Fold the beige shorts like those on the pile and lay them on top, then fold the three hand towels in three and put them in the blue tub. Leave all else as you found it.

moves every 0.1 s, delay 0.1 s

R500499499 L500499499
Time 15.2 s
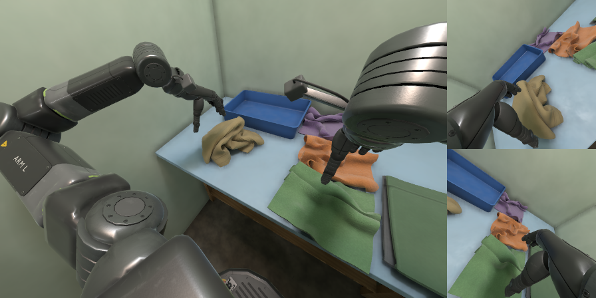C545 R551568299500600500572500569096t515488623i521606624m504606625r487607622l472604602e592518228 L478569352500600500428500431096t515512623i521394624m504394625r487393622l472396602e390535304 E547538

E491501
E470502
E438504
E404505
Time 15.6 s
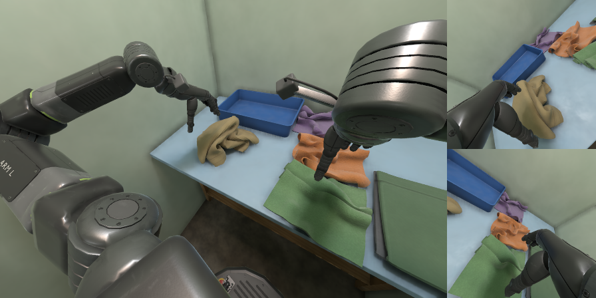C545 R547568302500600500568500573096t515488623i521606624m504606625r487607622l472604602e592518234 L471569351500600500432500426096t515512623i521394624m504394625r487393622l472396602e385534298 E543538

E376507
E357508
E351509
E356509
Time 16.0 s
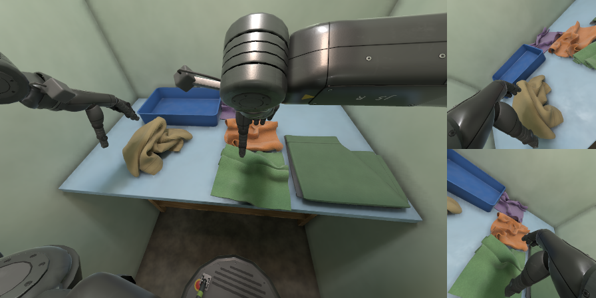C550 R503566316500600500523500597096t515488623i521606624m504606625r487607622l472604602e576516279 L413568321500600500477500403096t515512623i521394624m504394625r487393622l472396602e365533233 E514540

E374508
E402506
E438504
hold
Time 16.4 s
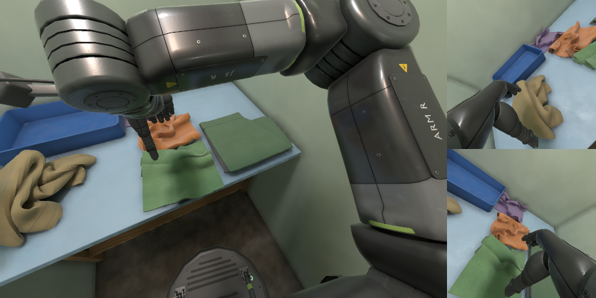C551 R458566307500600500472500596096t515488623i521606624m504606625r487607622l472604602e540516310 L377567267500600500528500404096t515512623i521394624m504394625r487393622l472396602e379532167 E484542

hold
hold
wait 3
E501500
E512500
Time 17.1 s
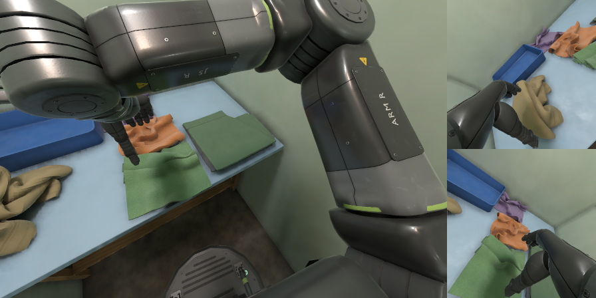C551 R453566304500600500466500594096t515488623i521606624m504606625r487607622l472604602e534516313 L375567259500600500534500406096t515512623i521394624m504394625r487393622l472396602e383532158 E480542

E537500
E571500
E604500
E629500
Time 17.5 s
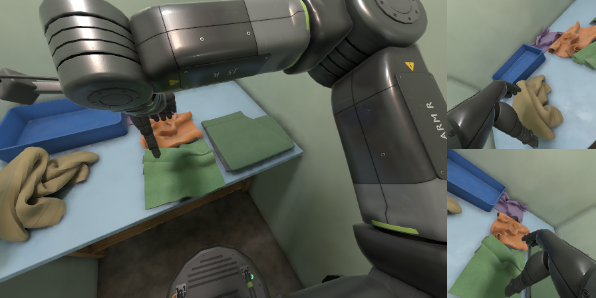C552 R467565311500600500483500598096t515488623i521606624m504606625r487607622l472604602e549516306 L382567280500600500518500402096t515512623i521394624m504394625r487393622l472396602e373532179 E490542

E643500
E644500
E632500
E606500
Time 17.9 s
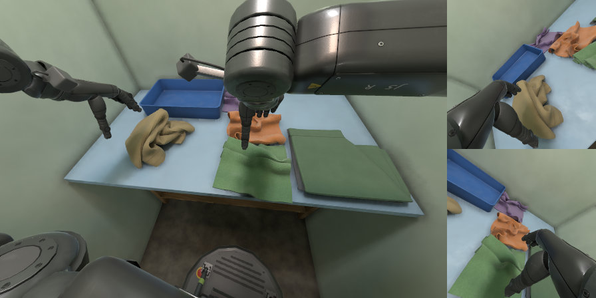C551 R519566315500600500540500592096t515488623i521606624m504606625r487607622l472604602e584516265 L431567335500600500461500408096t515512623i521394624m504394625r487393622l472396602e368532256 E524542

E571500
hold
hold
hold
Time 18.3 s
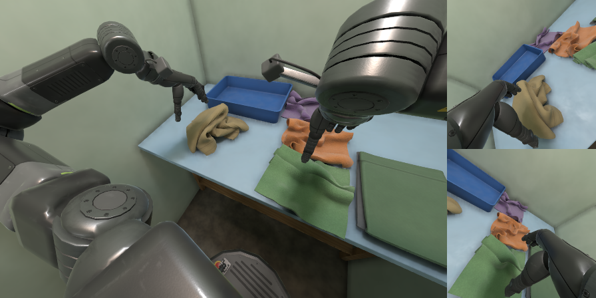C549 R544566305500600500565500576096t515488623i521606624m504606625r487607622l472604602e592516238 L466568350500600500435500424096t515512623i521394624m504394625r487393622l472396602e383533294 E541542

hold
hold
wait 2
B500495500
B500482500
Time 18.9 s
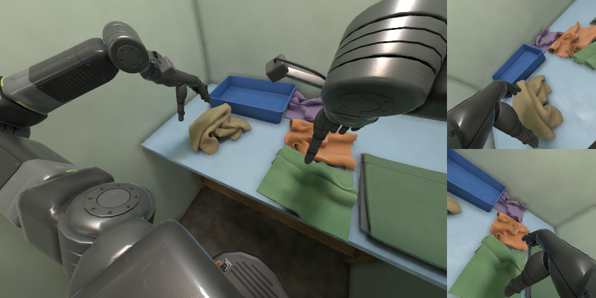C549 R545566304500600500566500575096t515488623i521606624m504606625r487607622l472604602e592516237 L468568351500600500434500425096t515512623i521394624m504394625r487393622l472396602e384533295 E542542

B500469500
L505496495 B500465500
B500472500
B500486500
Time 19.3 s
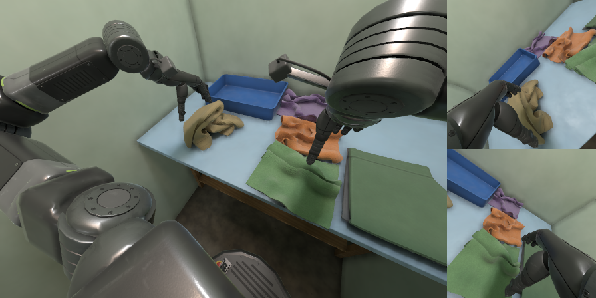C549 R546566304500600500566500575096t515488623i521606624m504606625r487607622l472604602e591517238 L468567350500600500434500425096t515512623i521394624m504394625r487393622l472396602e382533298 E542542

hold
hold
hold
hold
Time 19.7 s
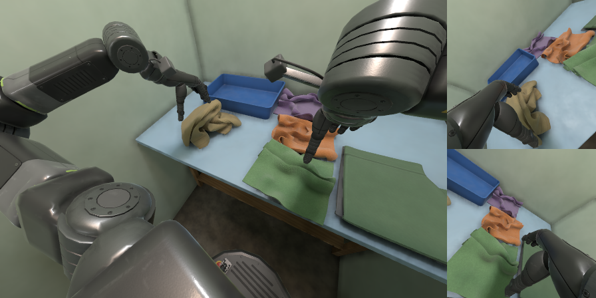C549 R545566304500600499566500575096t515488623i521606624m504606625r487607622l472604602e592516237 L467568351500600500434500425096t515512623i521394624m504394625r487393622l472396602e384533295 E542542

hold
hold
hold
hold
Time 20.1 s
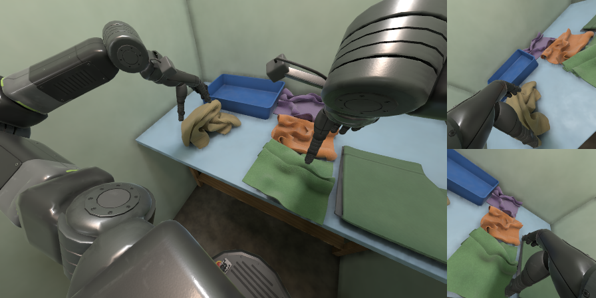C549 R545566304500600500566500575096t515488623i521606624m504606625r487607622l472604602e592516237 L468567351500600500434500425096t515512623i521394624m504394625r487393622l472396602e383533296 E542542

hold
hold
R501498498
R500495498e498497500 L500495498e499495499
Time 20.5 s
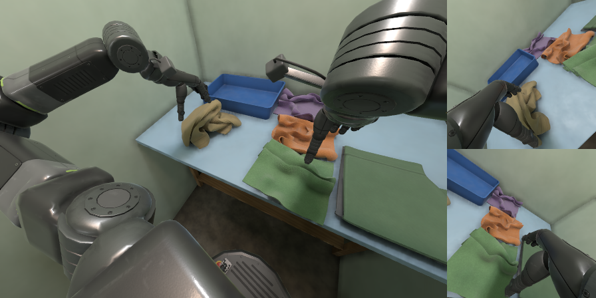C549 R545566304500600500566500575096t515488623i521606624m504606625r487607622l472604602e592516237 L468567351500600500434500425096t515512623i521394624m504394625r487393622l472396602e384533295 E542542

R499489498e497491499 L500489498e498489498
R499482498e495485497 L499482498e498483499
R499477498501500500500e495480495 L500477498e498480500
R500472498e494477495 L500472498501500499500e498480502
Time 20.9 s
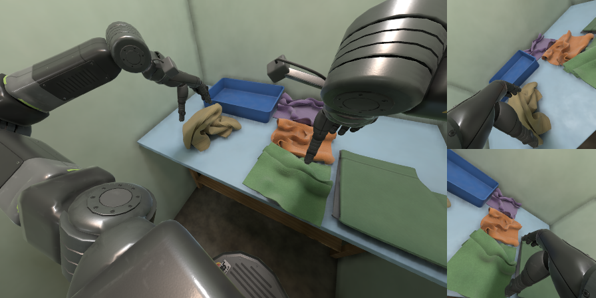C548 R546566306500600500566500575096t515488623i521606624m504606625r487607622l472604602e593518238 L469567352500600500434500425096t515512623i521394624m504394625r487393622l472396602e385534297 E542542

R501472499e494476495 L500472498e498480503
R501473499e494474495 L500472499e498478503
R500475499e494474495 L501474499e499477504
R501474499e494475496 L501474500e500478504
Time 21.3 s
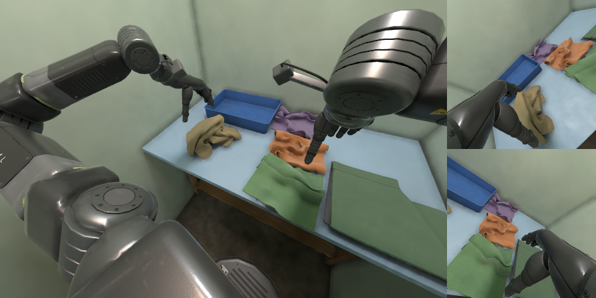C546 R551566310500600500566500575096t515488623i521606624m504606625r487607622l472604602e595520240 L473568357501600501434501425096t515512623i521394624m504394625r487393622l472396602e389537303 E542542

R501475499e494475496 L501474499e500479504
R501476499e494476497 L501475499e500479503
R501476499e495476497 L501476499e500480503
R501477500e495477498 L501476500e500480503
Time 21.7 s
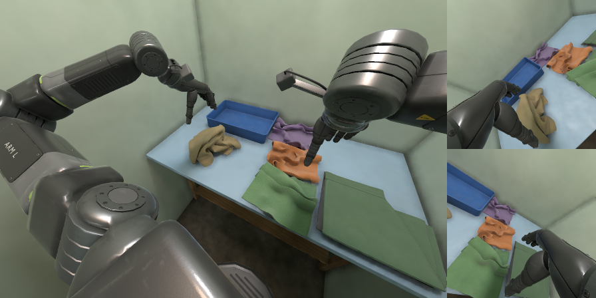C545 R554567314500600500567500575096t515488623i521606624m504606625r487607622l472604602e597521241 L477569361501600500434501425096t515512623i521394624m504394625r487393622l472396602e392540309 E542542

R501476500e495476498 L501475500e500479503
R501475500e495475498 L501475499500500501500e501478503
R501476499e496476498 L501476499e501478502
R501478499e496478499 L502477499e500480502
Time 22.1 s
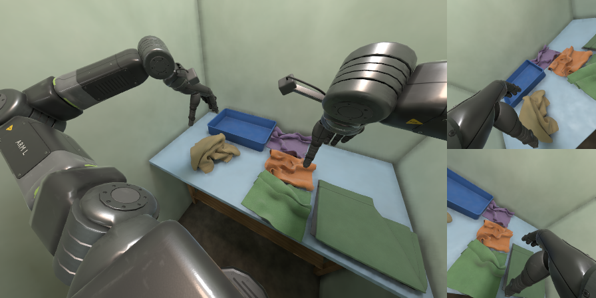C544 R557569317500600500567500575096t515488623i521606624m504606625r487607622l472604602e598522242 L480570364500600500434501425096t515512623i521394624m504394625r487393622l472396602e395542313 E542542

R502479499e497479500 L502478500e500480501
R502477500e497478500 L501477500e500479501
R501477499499500500500e497478500 L501476500e500478501
R501478499e497479501 L501477499e500478501
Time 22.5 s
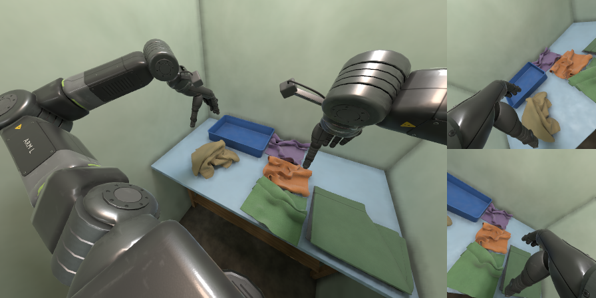C543 R559569319500600500567500575096t515488623i521606624m504606625r487607622l472604602e599522243 L481571366500600500434500425096t515512623i521394624m504394625r487393622l472396602e396544316 E542542

R501482499e498480501 L501481499e499476499
R501486499e499483501 L501486499e498476497
R501492499 L501492499e500483498
Le500494499
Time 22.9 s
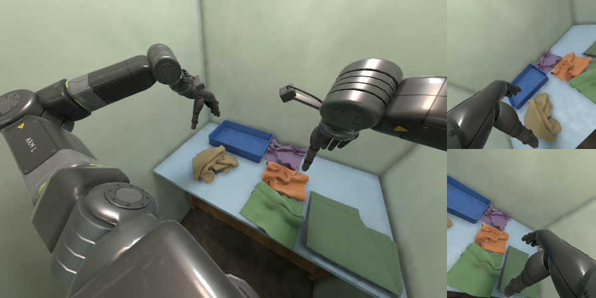C542 R560572320500600499567500575096t515488623i521606624m504606625r487607622l472604602e599523244 L482573367500600500434500425096t515512623i521394624m504394625r487393622l472396602e397544316 E542542

L501499499499500500500
hold
hold
hold
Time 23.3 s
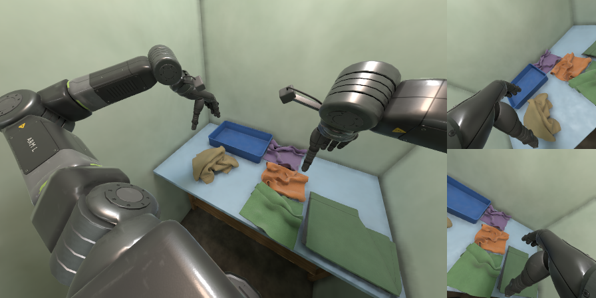C542 R560572320500600499567500575096t515488623i521606624m504606625r487607622l472604602e599523244 L482574367500600499434500425096t515512623i521394624m504394625r487393622l472396602e397543316 E542542

hold
R500501499500501502500
R498506499499503506500
R496513499497507512500e501506503
R494520499495511518500e501507503
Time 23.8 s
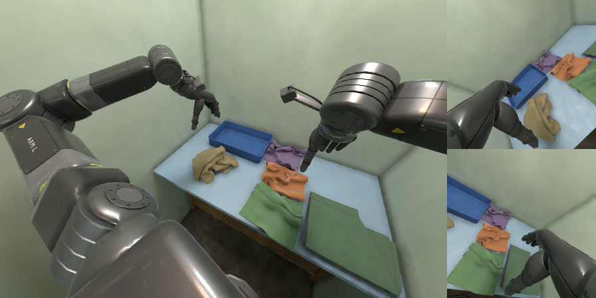C542 R559574320495600498568504573096t515488623i521606624m504606625r487607622l472604602e599524244 L483573367500600500434500425096t515512623i521394624m504394625r487393622l472396602e397543317 E542542

R491524499493516523500e502511504
R488528500491520528500e503516505
R485529501489525533500e504519505
R483528504488530537500e504521506
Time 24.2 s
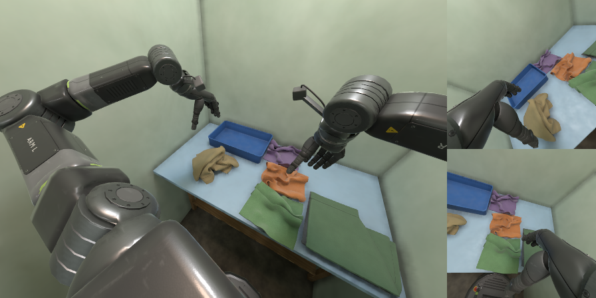C542 R553584320462592493577536554096t515488623i521606624m504606625r487607622l472604602e601528245 L482573367500600500434500425096t515512623i521394624m504394625r487393622l472396602e397543317 E542542

R483525507486535539500e505524505
R484521512484539540500e504524505
R488519517482543540500e504526504
R493515523480545540500e503527504
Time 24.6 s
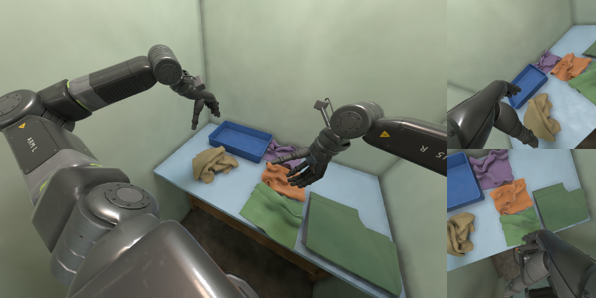C542 R545592324420559508559580506096t515488623i521606624m504606625r487607622l472604602e603537247 L482573367500600500434500425096t515512623i521394624m504394625r487393622l472396602e397543316 E542542

R501514527478547540500e503527503
R509513530477547539500e503526501
R517513532477546537500e504527501
R523514531477544534500e502525500
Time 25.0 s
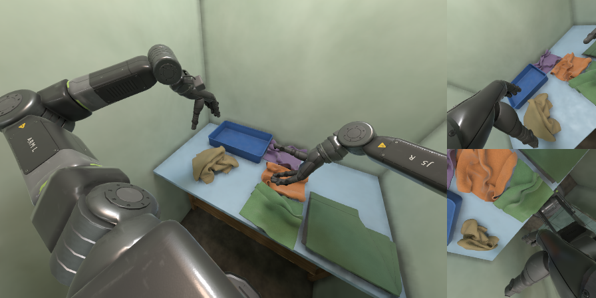C542 R545597337417522551498591458096t515488623i521606624m504606625r487607622l472604602e604547248 L482573367500600500434500425096t515512623i521394624m504394625r487393622l472396602e397543316 E542542

R527516529478540531500e501525499
R530516525479537529500e501522499 Le499497498
R530517521482533526500e501520498
R528514516485527522500e500515499
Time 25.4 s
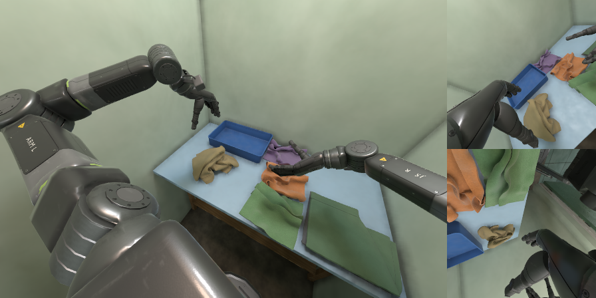C542 R557603350448514584439562451096t515488623i521606624m504606625r487607622l472604602e605557248 L482573367500600500434500425096t515512623i521394624m504394625r487393622l472396602e397543316 E542542

R524513511488521517500e500512498
R518510507492515512500e499508501
R511506504495509507500
R505502501498504503500
